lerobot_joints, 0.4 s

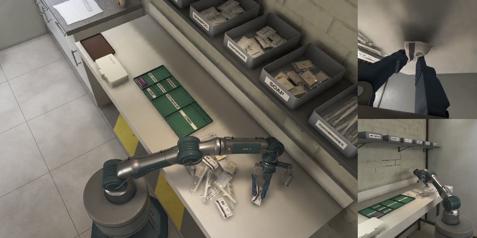R joints 29 56 41 -37 95 113, 564 -466 37, -45 -43 -78, 64 -77 6, 21. Torso joints 18. Base. Camera -63 -710 1422, 32 49 -81, 84 -55 0
{"j1.pos": 29.1, "j2.pos": 55.6, "j3.pos": 41.2, "j4.pos": -36.9, "j5.pos": 94.9, "j6.pos": 112.9, "grip.pos": 24, "t1.pos": 17.9, "forward.pos": 0.0, "left.pos": 0.0, "turn_left.pos": 0.0}

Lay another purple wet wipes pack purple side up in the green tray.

{"j1.pos": 29.6, "j2.pos": 43.3, "j3.pos": 51.5, "j4.pos": -24.2, "j5.pos": 93.1, "j6.pos": 109.6, "grip.pos": 23, "t1.pos": 18.0, "forward.pos": 0.0, "left.pos": 0.0, "turn_left.pos": 0.0}
